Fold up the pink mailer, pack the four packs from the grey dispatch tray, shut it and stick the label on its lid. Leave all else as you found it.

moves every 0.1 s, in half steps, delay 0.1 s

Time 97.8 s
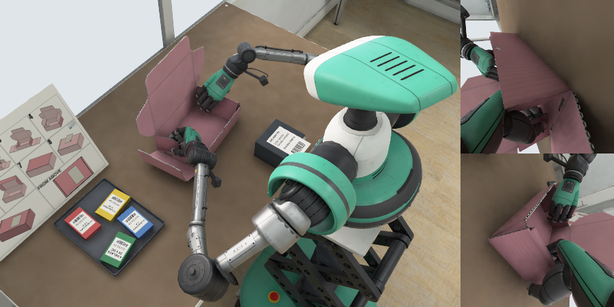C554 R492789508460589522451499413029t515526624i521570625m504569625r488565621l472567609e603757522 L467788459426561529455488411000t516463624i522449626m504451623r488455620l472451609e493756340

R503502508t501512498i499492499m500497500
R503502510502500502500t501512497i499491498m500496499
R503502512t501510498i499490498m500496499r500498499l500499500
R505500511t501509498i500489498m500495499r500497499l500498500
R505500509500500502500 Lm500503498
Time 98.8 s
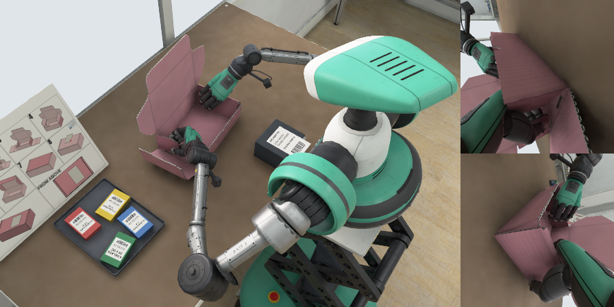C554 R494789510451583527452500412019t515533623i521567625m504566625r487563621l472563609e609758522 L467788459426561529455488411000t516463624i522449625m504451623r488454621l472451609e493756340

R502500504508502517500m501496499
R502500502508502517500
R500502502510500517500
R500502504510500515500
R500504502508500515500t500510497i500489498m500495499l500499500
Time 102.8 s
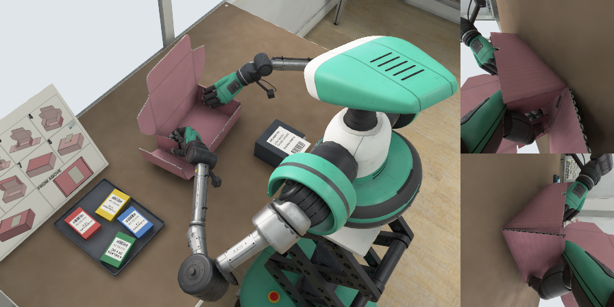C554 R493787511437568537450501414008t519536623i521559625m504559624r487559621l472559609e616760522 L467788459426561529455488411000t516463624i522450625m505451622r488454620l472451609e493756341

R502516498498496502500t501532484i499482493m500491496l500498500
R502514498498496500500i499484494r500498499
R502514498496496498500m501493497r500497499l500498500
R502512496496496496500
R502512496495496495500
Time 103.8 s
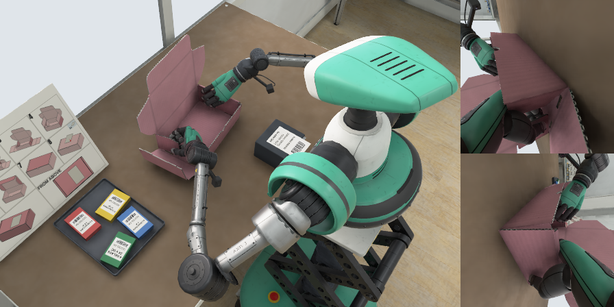C554 R493788511442575533451500413004t517538623i521557624m504557624r488557620l472557609e613759522 L467788459426561529455488411000t516463624i522450625m505451622r488454620l472451609e493756340

hold
Rt505529486i499486494m500495498
R501512494500500504500t505526488i499488495r500498500
R501512494503500512500t505524489i499489495m500496498r500499500
R502514496506500513500t504522490i499490496m500497499l500499500
R500516496506500513500t504522491r500498499
R500518496508498513500t503521491i500491496
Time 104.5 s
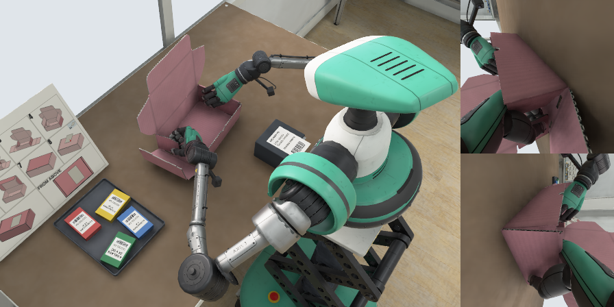C554 R493787511438570535450500413005t519537623i520557624m504558624r488558621l472557609e616760522 L467788459426561529455488411000t516463624i522450625m505451622r488454620l472451609e493756340

R500520496508498515500t499520491
R500524498508498515500t498520492r500499500
R502526498508498517500 Li498513494
Ri499491497
hold
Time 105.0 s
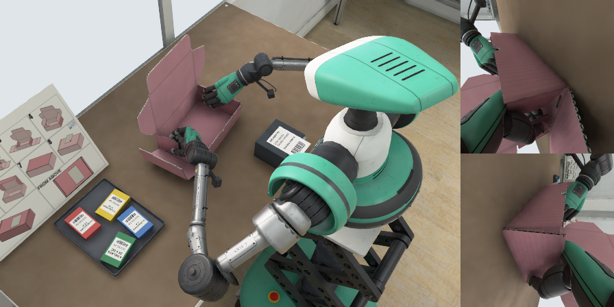C554 R493787511435566538450500414006t520536624i521557624m504557624r488558621l472557609e617761521 L467788459426561529455488411000t516464624i523450625m505452622r488455620l472451609e493756340

Rt498520492 L498504502
Ri500492497
Rt498518493
R500528498t498516494i500494498m500498499
R500530498t497515495i499495498
R500532500t497514495
Rt497513495i500496498m500499499
R500532500t497513496
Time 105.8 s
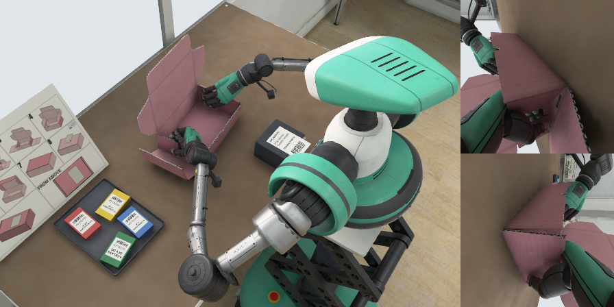C554 R493787511435566538449500414007t519535624i521557624m504558624r488558621l472557609e617761521 L467788459426561529455488411000t516464624i523451625m505452622r488455620l472451609e493756340

R500532500506496513500t497512496m500499500
hold
Ri499496499
Rt497512496
hold
Rt497511496
R500536500 Lt500481493i496513493
R500538500
R500540500507496511500
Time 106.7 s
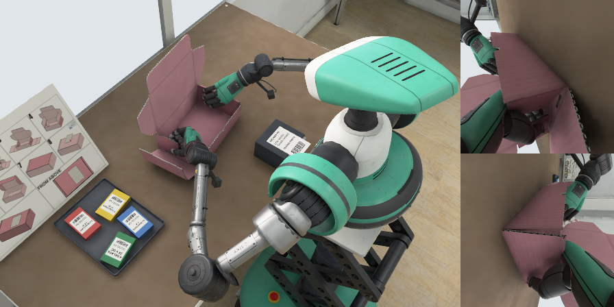C554 R493787510435566537449499414008t519535624i520557624m504558625r488557621l472557609e617761521 L467788459426561529455488411000t516464624i520450625m505452622r488455620l472451609e493756341

R498502504500500500500 Lt502482493i501511495
Li502510496
R494502503m500498499
Rt500511497i500495499 L498502500t501482494i500512495
hold
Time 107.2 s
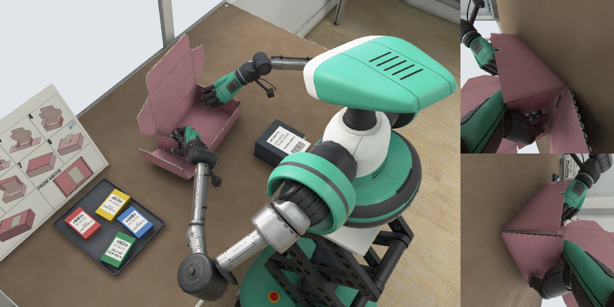C554 R493787511437568537449500414007t517536624i520557625m504558625r487558621l472557609e616761521 L467788459426561529455488411000t516463624i521450625m505452622r488455620l472451609e493756340

hold
Ri500496498 Li497513494
Rt499508498i500497499m500499500r500499500
Rt500502499i500499500r500499500
Rt500499500i500501500m500501500r500501500l500501500
Rt500499500i500501500m500501500r500502500l500502500
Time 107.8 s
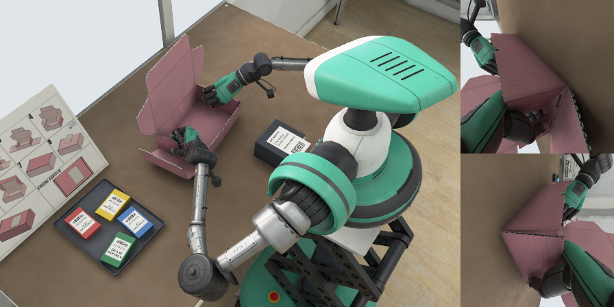C554 R493787511437568537449500414009t518534624i521558625m504558625r487558621l472557609e616761521 L467787459426561529455488411000t516464624i523451625m505452622r488455620l472451609e493756340

Rt500499500i500502500m500502500r500503500l500503500
Rt500498500i500502500m500503500r500503500l500503500
Rt499494500i500506500m500507500r500507500l500507500
Rt498490500i500512500m500511500r500510500l500511500
Ri500512499m500508500r500509500
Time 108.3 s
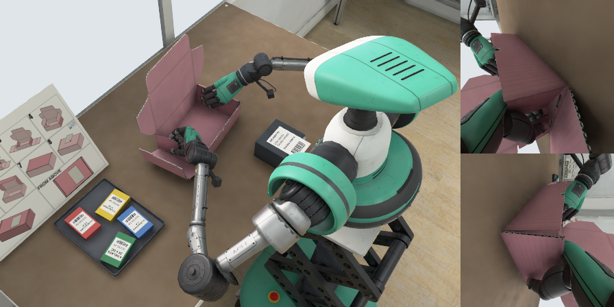C554 R493787511436567537449499414020t517529624i521564626m504564625r487564621l472563609e616761521 L467787459426561529455488411000t516464624i523451625m505452622r488455620l472451609e493756340

Ri500509499l500508500
Lt500480493i497513494
Rt499500500
Rt499500500i500497500m501500500 Li495514493m499502499
Ri500496501 Li493515492
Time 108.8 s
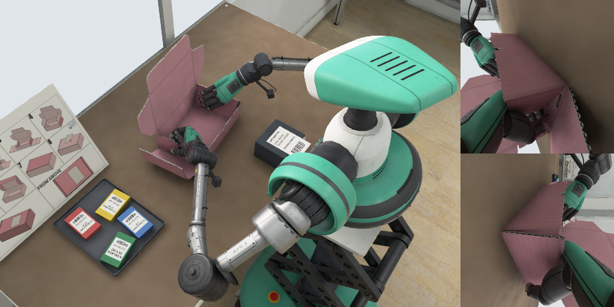C554 R493787511436567537449499414036t515523624i521576625m504571625r487571621l472573609e617761521 L467787459426561529456488411000t517465625i526452624m505453621r488456619l472451609e493756340

Ri500496501
Ri500496500 Lt499479492i495514494
Ri500496500 Li498512495
hold
Ri500496500
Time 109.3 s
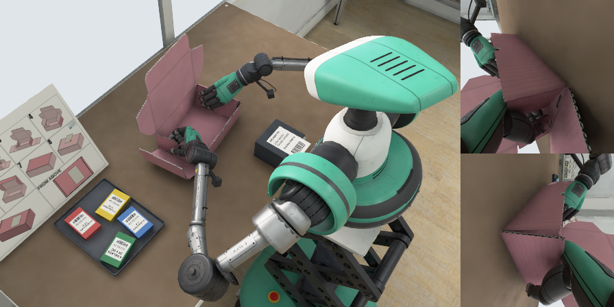C554 R493787511436567537449499414034t515523624i521572626m504571625r487571621l472573609e617761521 L468787459426561529455488411000t515464624i520451625m504452622r488455620l472451609e493756340

Lt502480492i501511495
Li502510496m501503499
Li500511495
Ri500498499 Li498514493
Rt500504500i500497499m500497500r500497500l500497500
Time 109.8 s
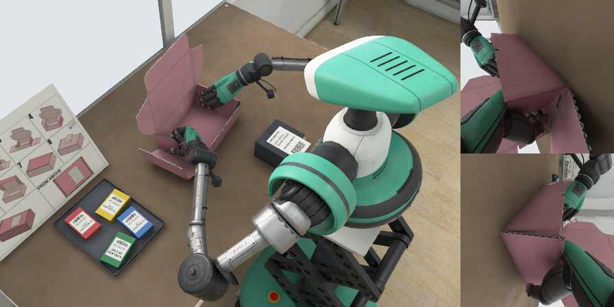C554 R493787511436567537449499414033t515523624i521571626m504571625r487571621l472573609e617761521 L467787459426561529455488411000t515464624i520450625m505452622r488455620l472451609e493756340

R502506500502498502500t500505500i500498500m500495500r500495500l500495500 Li501510495m500503498
R504508500502496504500t500505500i500499500 Li503508497
R504508500502496504500t500505500m500495500r500495500l500495500 Lt502481493i502509496
Rt500504500m499500500r500495500l500495500 Li500512495
R502510502500498498500t500504500r500495500l500495500
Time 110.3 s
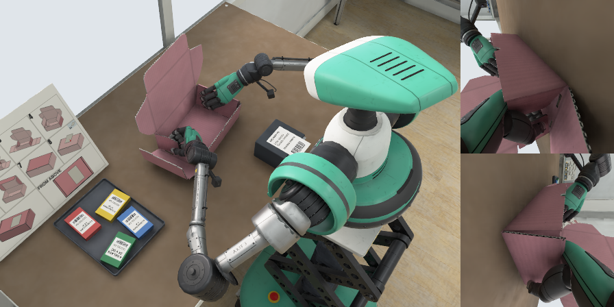C554 R493787510435566536451499413024t515529624i521570626m504566626r487565621l472567609e617761521 L467787459426561529455488411000t515463624i520450625m504451622r488454620l472451609e493756340

R502510502497498492500t500504500m500501500r500495500l500494500
R502510500495498493500t500504500r501500500l500494500
R502508500495500493500t500502500r500501500l500494500
Rt502513495i500492498m500496498r500500499l500504500
Rt503526489i499485496m500492497r500496499
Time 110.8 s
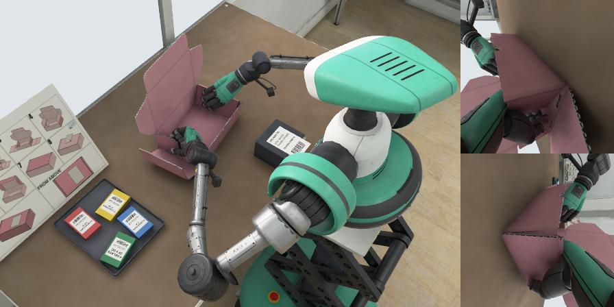C554 R494788510440572534451500413021t515532625i521570626m504568626r488563622l472558609e615760522 L467787459426561529455488411000t515463624i520450625m504452622r488454620l472451609e493756341

Rt505534483i499481494m500490496r501494498
Ri499485495
R500502498i500488496m500494498r500495498l500499500
Rt505531485i500492498m500496500
Rr500496499
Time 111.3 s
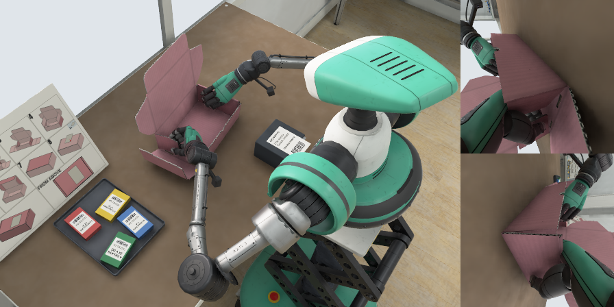C554 R494788511441573536449501414006t515538623i521559623m504560623r488559620l473564609e615760522 L467787459426561529455488411000t515463624i520450625m504452622r488454620l472451609e493756341

hold
R500504496499494506500r501496499
R498504496501494512500
R498508496506496519500
R500510496509496521500
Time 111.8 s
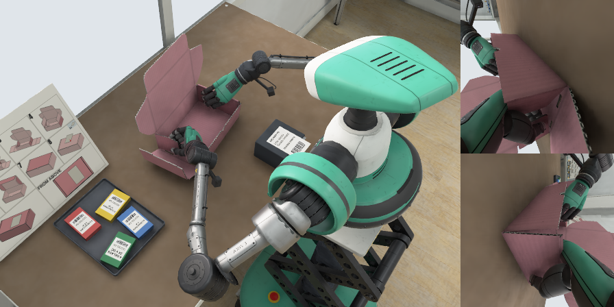C554 R494788511439570537449501414006t517538623i521559623m504559624r488559621l473563609e616760522 L467787459426561529455488411000t515463624i520450625m504452622r488454620l472451609e493756341

R500516496506494519500t501530484
R500518496501492512500t501530484i499491496m500496498r500499500
R500518496499492506500
R499516494496492502500
R501512494496494500500
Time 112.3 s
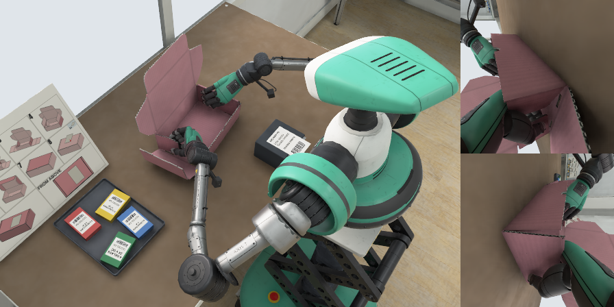C554 R493787511438569538449501414005t518539623i520558623m504559623r488559621l473563609e616760522 L468787459426561529455488411000t515463624i520450625m504452622r488454620l472451609e493756340

R501512494496494500500m501497498
R499510494496494500500
Rt504529485
hold
hold
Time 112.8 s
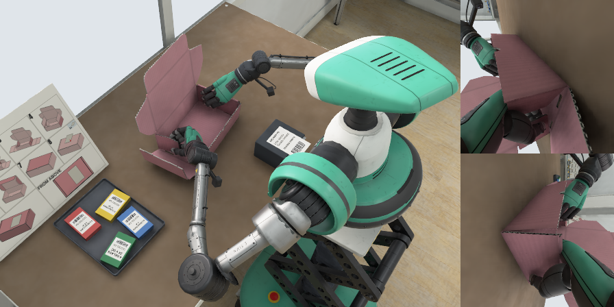C554 R494788511440572536449501414004t517539623i520558623m504559623r488559621l473563609e615760522 L468787459426561529455488411000t515463624i520450625m504452622r488455620l472451609e493756340

R499510494501494510500t504527486i501493497m500498499
R499512494506494517500t503523490i501495499m500499500r500499500
R500516496508496519500t502520491i500497499m499500500r499500500
R502524496506496517500t499518492i500499499m500501500r500501500
R502540496508494519500t498516493i500499499r500501500
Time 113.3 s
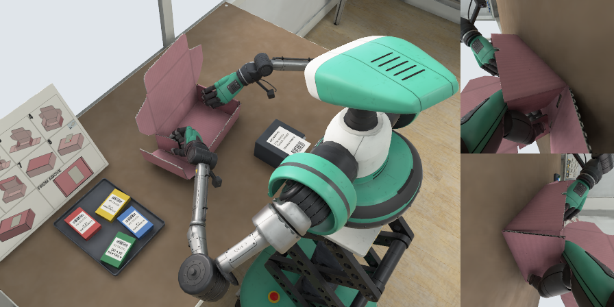C554 R493787511436566539449500414007t520538623i521559623m504560623r488560621l473563609e617761521 L468787459426561529455488411000t515463624i520450625m504452622r488454620l472451609e493756340

R500556496508494519500t497515494i500499500
R498502502500500500500t497515494i500499500r500499500 L498502502
R498502504
Rt500514495i500497499m500498500r500497499l500498500
Lm500504498r500501499
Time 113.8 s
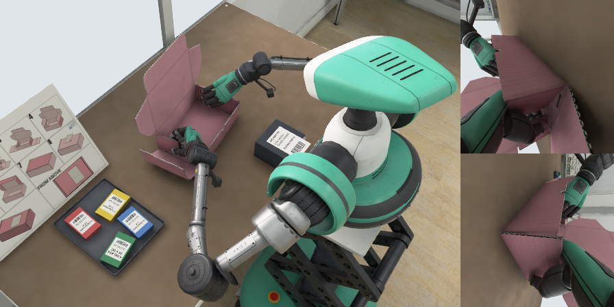C554 R493787512438568539448501415006t518540623i521560624m504561624r488561622l473563609e616761521 L468787459426561529455488411000t515463624i520450625m504452622r488455620l472451609e493756340

hold
hold
Rt500513495
hold
R498510500503498510500t499512496
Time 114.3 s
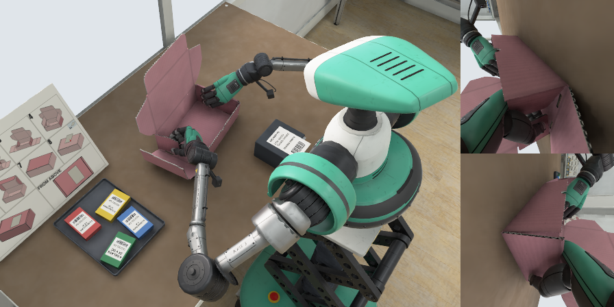C554 R493787512437567539448501415006t518539623i521560623m504561624r488561622l473562609e617761521 L468787459426561529455488411000t515463624i520450625m504452622r488454620l472451609e493756340

R498520500506498515500t499511496
R500534500508498517500i499499500 L498502502
R502554500508498517500m500499500r500498499
R502562500508496515500t497512496i500499500
R496504504500500500500
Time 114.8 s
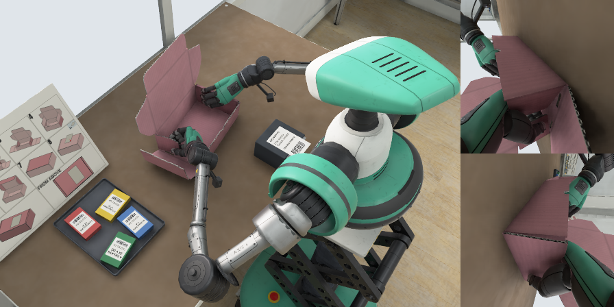C554 R492787511434562541446499416007t519538624i520559624m504560624r487560621l473562609e618762520 L468787458426561529455488411000t515463624i520450625m504452622r488454620l472451609e493755341

hold
Rt501512496i500498499m500498499r500498499l500499500
Ri500497499m500497499
hold
Rl500498499
